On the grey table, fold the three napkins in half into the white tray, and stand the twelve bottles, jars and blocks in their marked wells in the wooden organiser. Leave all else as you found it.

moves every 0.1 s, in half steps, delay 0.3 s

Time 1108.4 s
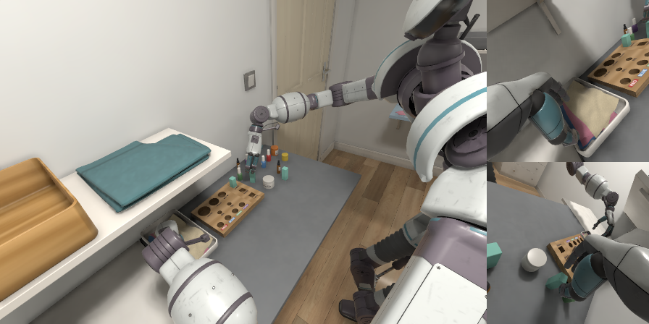C534 R495668481478598500477495403039t522528653i530588655m506588654e616607537 L425668371490598518550520416074t521490653i530395655m505395654e525633263

R502528499t500501500i500499500m500499500
R502522499
R502514499
R500508500
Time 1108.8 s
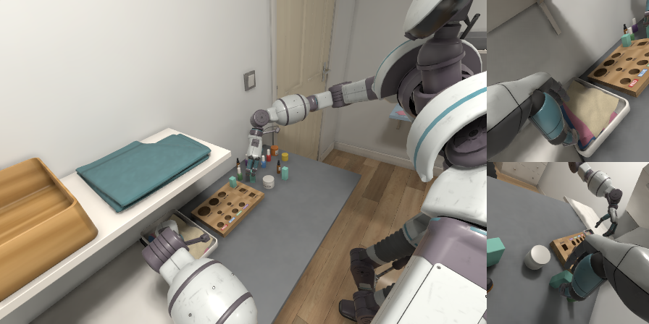C534 R495673481479598500477495403038t522529653i530587655m506587654e616609536 L425668371490598518550520416074t521490653i530395655m505395654e525633263

hold
hold
hold
Rt500504500i500496500m500497500
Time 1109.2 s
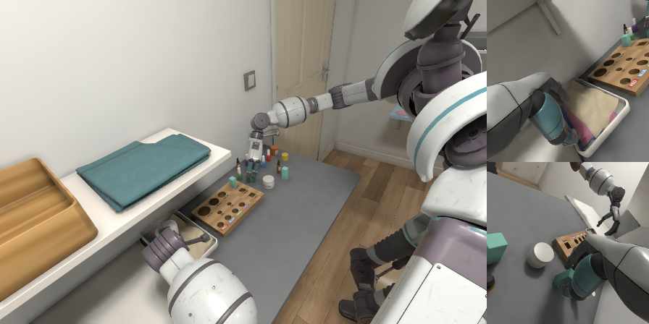C534 R496676481479598500477495403036t522530653i530586655m506586654e616609536 L426668371490598518550520416074t521490653i530395655m505395654e525633263

Rt500505500i500494500m500495500
Rt499505500i500494500m500495500
Rt499505500i500494500m500495500
Rt500504500i500494500m500495500
Rt500501500i500496500m500495500
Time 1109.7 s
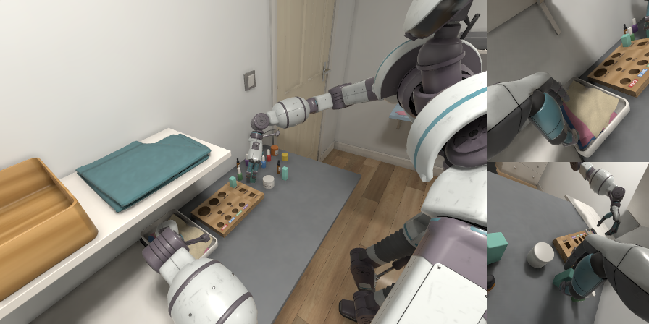C534 R495676481479598500477495403027t522534653i530581655m506582654e616609536 L425668371490598518550520416074t521490653i530395655m505395654e525633263

Rt500502499m500500499
R500500500t501507498i500496498m500500499
hold
Rm500499500
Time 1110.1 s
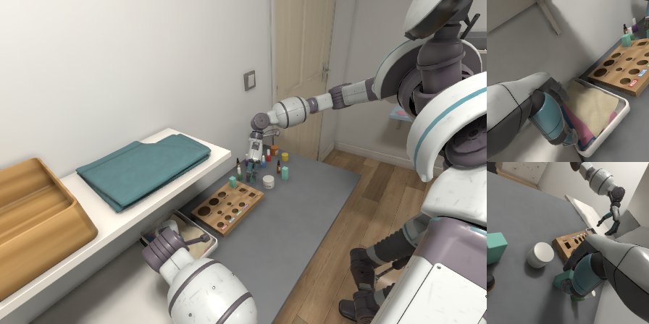C534 R495676481479598500477495403022t521535654i530577655m506578655e616609536 L426668371490598518550520416074t521490653i530395655m505395654e525633263

Ri500496499
Rm500498500
Rt500505499
R500492500
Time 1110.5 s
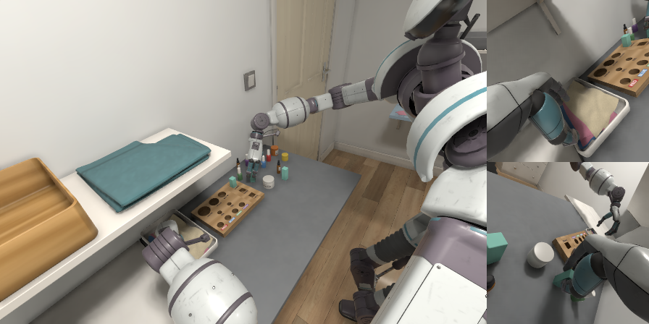C534 R495676481479598500477495403020t521537653i530577654m506578654e616609536 L425668371490598518550520416074t521490653i530395655m505395654e525633263

R500476500
R500462500
R500456500
R495460491500508500500
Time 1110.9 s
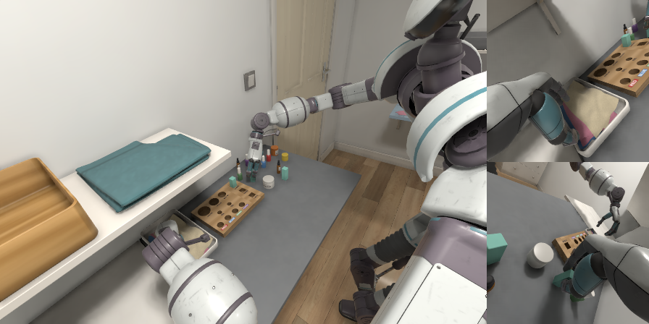C534 R495674481479598500477495403019t521538653i530576654m506578654e616609536 L425668371490598518550520416074t521490653i530395655m505395654e525633263

R485470476500520500500
R476484458500526500500
R468490445500528500500
R465494439500528500500
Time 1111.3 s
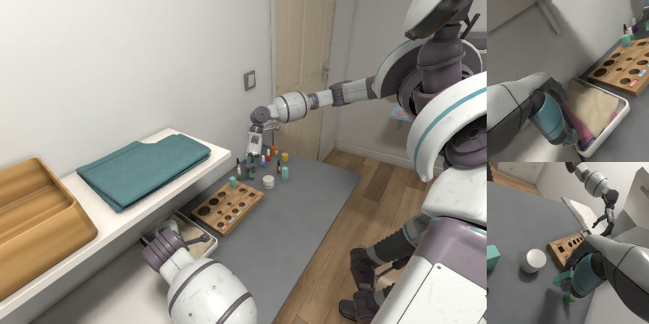C534 R494666479479598502471496404019t521538653i530576654m506578654e616606537 L426668371490598518550520416074t521490653i530395655m505395654e525633263

R468498440498528501500e471520487
R471506445499528503500
R472512447501526502500
R477516455500522500500
